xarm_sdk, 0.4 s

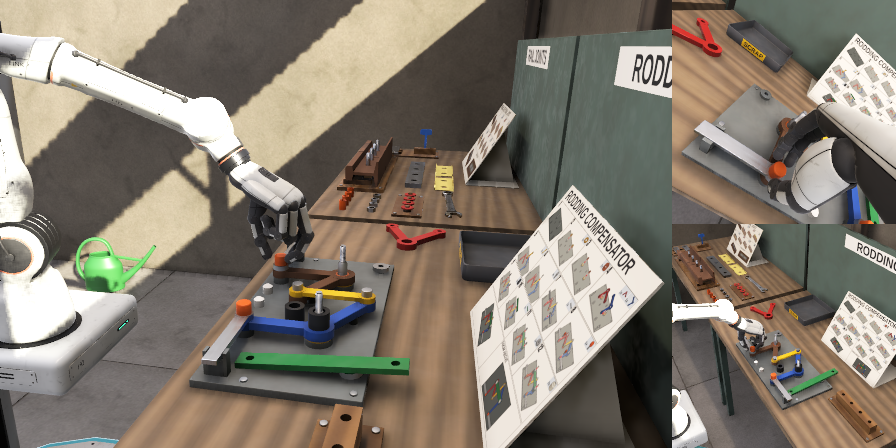R 531 142 932, 0 0 -100, 100 -4 0, 29, tips 21 41 177, 34 92 178, 8 92 178, -14 57 94, -31 56 84. Base. Camera 796 -900 1341, -13 94 -31, 99 15 2
arm.set_servo_cartesian([531.4, 141.9, 931.6, -180.0, 0.0, 87.8])
arm.set_gripper_position(183)
arm.move_thumb(21.0, 41.0, 176.6)
arm.move_index(33.7, 91.5, 178.0)
arm.move_middle(8.4, 91.6, 178.2)
arm.move_ring(-13.8, 57.5, 94.0)
arm.move_little(-30.6, 55.5, 84.4)
base.move(0.0, 0.0, 0.0)

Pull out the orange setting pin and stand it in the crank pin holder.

arm.set_servo_cartesian([531.4, 141.7, 929.0, -180.0, 0.0, 87.8])
arm.set_gripper_position(97)
arm.move_thumb(21.1, 47.6, 176.6)
arm.move_index(33.7, 83.8, 178.0)
arm.move_middle(9.3, 82.3, 178.3)
arm.move_ring(-13.8, 57.5, 94.1)
arm.move_little(-29.6, 55.8, 84.0)
base.move(0.1, 0.0, 0.0)
